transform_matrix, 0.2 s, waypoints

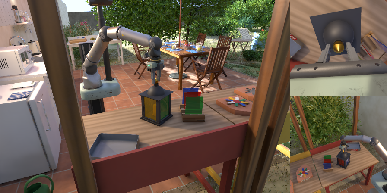R 547 375 269, 0 0 -100, -47 88 0, 40. Camera 1560 -10 649, -87 27 -41, 31 95 -4
matrix: -0.884 -0.467 -0.001 0.547 -0.467 0.884 -0.001 0.375 0.001 0.000 -1.000 0.269; gripper: 0.040

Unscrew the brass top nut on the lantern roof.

matrix: -0.935 -0.356 -0.001 0.547 -0.356 0.935 0.000 0.375 0.001 0.000 -1.000 0.268
